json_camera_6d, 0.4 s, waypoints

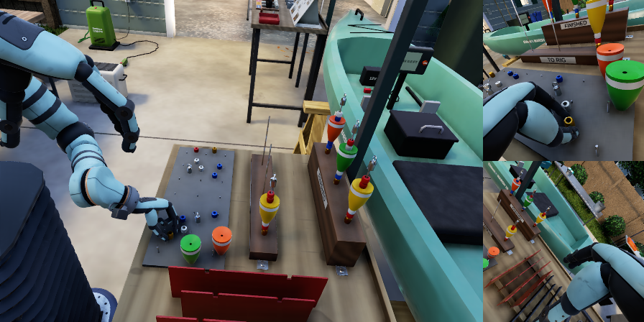R -153 -22 279, -8 77 63, 99 -3 16, 81, tips 13 -10 103, 18 89 104, 3 90 105. L -168 169 726, 31 90 30, -67 43 -61, 5, tips 13 -27 104, 13 -53 105, 5 -36 62. Base. Camera 616, 7 -77 -63
{"right": {"position": [-0.153, -0.022, 0.279], "rotation": [-0.140, -0.636, 0.759, 0.987, -0.031, 0.156], "gripper": 0.081, "thumb": [0.013, -0.010, 0.103], "index": [0.018, 0.089, 0.104], "middle": [0.003, 0.090, 0.105]}, "left": {"position": [-0.168, 0.169, 0.726], "rotation": [0.677, 0.019, -0.736, -0.670, 0.430, -0.605], "gripper": 0.005, "thumb": [0.013, -0.027, 0.104], "index": [0.013, -0.053, 0.105], "middle": [0.005, -0.036, 0.062]}, "base": [0.000, 0.000, 0.000]}

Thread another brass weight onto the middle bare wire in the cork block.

{"right": {"position": [-0.153, -0.022, 0.279], "rotation": [-0.140, -0.635, 0.759, 0.987, -0.032, 0.155], "gripper": 0.081, "thumb": [0.013, -0.010, 0.103], "index": [0.018, 0.089, 0.104], "middle": [0.003, 0.090, 0.105]}, "left": {"position": [-0.169, 0.167, 0.726], "rotation": [0.675, 0.020, -0.737, -0.672, 0.429, -0.604], "gripper": 0.000, "thumb": [0.013, -0.034, 0.103], "index": [0.014, -0.046, 0.104], "middle": [0.005, -0.036, 0.061]}, "base": [0.000, 0.000, 0.000]}
